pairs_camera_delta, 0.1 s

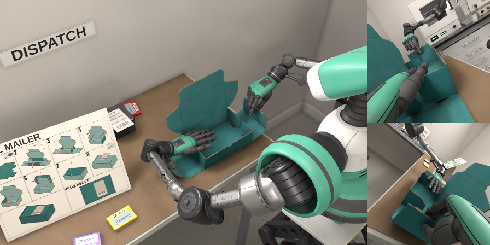R 280 -47 1558, -19 79 58, -81 21 -55, 8, tips 16 42 122, 22 77 130, 6 53 126, -10 40 61, -21 40 55. L 53 131 1505, 46 52 72, -69 72 -8, 29, tips 55 -104 74, 27 -141 100, 4 -154 102, -18 -145 97, -40 -123 84. Base. Camera 1137, 1 -72 -69

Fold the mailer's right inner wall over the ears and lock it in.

R: position x=-18 y=-1 z=-20 rotation rx=+4.8 ry=+5.8 rz=-5.3 grip=-8 thumb thumb_x=+4 thumb_y=+29 thumb_z=-17 index index_x=+0 index_y=-1 index_z=+0 middle middle_x=-3 middle_y=-25 middle_z=-17 ring ring_x=+0 ring_y=+0 ring_z=-2 little little_x=+0 little_y=-1 little_z=-1 | L: position x=+2 y=+9 z=+5 rotation rx=-0.1 ry=+0.0 rz=+0.0 grip=+2 thumb thumb_x=+0 thumb_y=+1 thumb_z=+2 index index_x=+0 index_y=-3 index_z=-4 middle middle_x=+0 middle_y=+0 middle_z=+0 ring ring_x=+0 ring_y=+0 ring_z=+0 little little_x=+0 little_y=+1 little_z=+1 | base forward=+0 left=+0 turn_left=+0.0
